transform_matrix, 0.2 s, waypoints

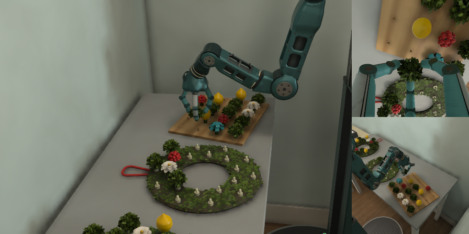R 459 -44 953, 0 0 -100, -87 50 0, 50, tips 0 -33 151, 29 17 152, -28 16 152. Base. Camera 331 1445 1695, 12 -88 -45, -99 -10 -7
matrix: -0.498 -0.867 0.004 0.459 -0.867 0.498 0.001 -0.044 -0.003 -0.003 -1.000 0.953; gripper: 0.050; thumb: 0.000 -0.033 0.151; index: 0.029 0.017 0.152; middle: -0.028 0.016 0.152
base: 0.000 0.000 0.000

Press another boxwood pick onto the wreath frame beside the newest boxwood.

matrix: -0.497 -0.868 -0.002 0.470 -0.868 0.497 0.004 0.048 -0.003 0.003 -1.000 0.983; gripper: 0.035; thumb: 0.000 -0.008 0.141; index: -0.002 -0.001 0.135; middle: 0.002 -0.001 0.135
